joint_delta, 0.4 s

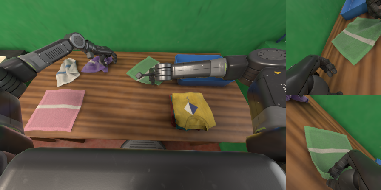R joints 87 29 -105 110 40 -69 88, 472 -47 58, 0 0 -100, 99 14 0, 0, tips 15 36 125, 24 49 125, 5 53 126, -10 43 56, -22 42 51. L joints 78 48 -82 77 102 -48 -31, 587 226 99, 5 -6 -100, -62 78 -8, 43, tips 15 -18 125, 23 -76 125, 6 -76 126, -10 -40 66, -21 -39 59. Torso joints 291. Base. Camera 82 3 565, 50 1 -87, 2 -100 0

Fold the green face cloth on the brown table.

R500500500500500500500499t505537481i493482491m500482490r500500500l501499501 L483431525444542453384501t500500500i500500501m500500500r500500500l500500500 B500500500
